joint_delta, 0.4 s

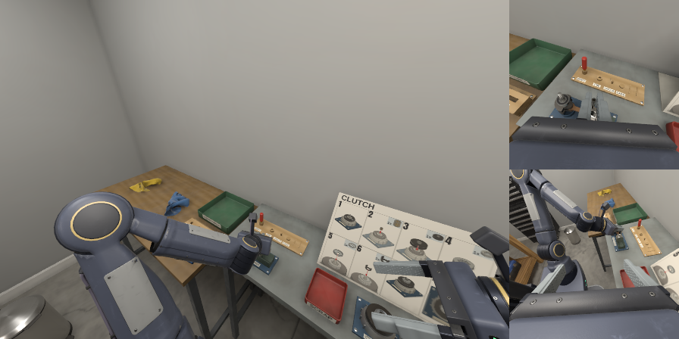R joints -45 -9 -28 107 33 73 109, 310 -58 1226, -3 84 -54, 98 -8 -17, 110. L joints 66 16 76 137 59 -46 109, 461 271 1022, 79 20 -57, 25 -97 0, 9. Torso joints 511. Base. Camera 49 47 1554, 76 46 -46, 52 -86 0

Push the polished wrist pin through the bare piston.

L507492505503501505504498 B500500500
